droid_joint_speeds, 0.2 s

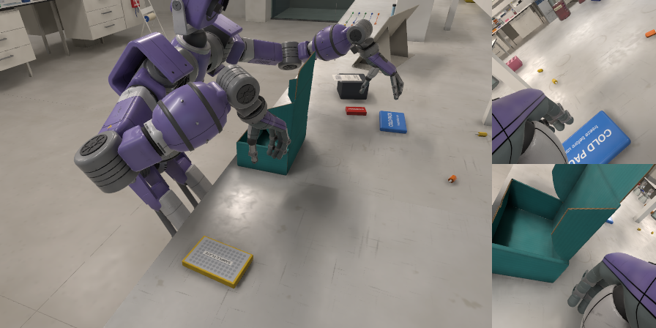R joints 74 75 -27 127 102 -81 -14, 383 -228 1037, -5 -7 -100, 46 88 -8, 40, tips 15 20 124, 21 74 125, 4 74 125, -12 75 122. L joints 89 49 -37 84 57 -82 15, 626 331 1015, -2 0 -100, -100 7 2, 96, tips 15 12 123, 21 -106 124, 4 -106 125, -12 -107 122. Torso joints 413. Base. Camera 609 -904 1479, -31 77 -55, 93 36 -2

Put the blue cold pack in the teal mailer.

[0.00, 0.00, 0.00, 0.01, 0.00, 0.00, 0.00, 0.59, 0.000, 0.000, 0.000, 0.000, 0.000, 0.000, 0.000, 0.000, 0.000, 0.000, 0.000, 0.000, 0.02, -0.26, -0.11, -0.47, -0.45, 0.23, 0.26, 0.00, 0.000, 0.000, 0.000, 0.000, 0.000, 0.000, 0.000, 0.000, 0.000, 0.000, 0.000, 0.000, 0.000, 0.000, 0.000, 0.00]
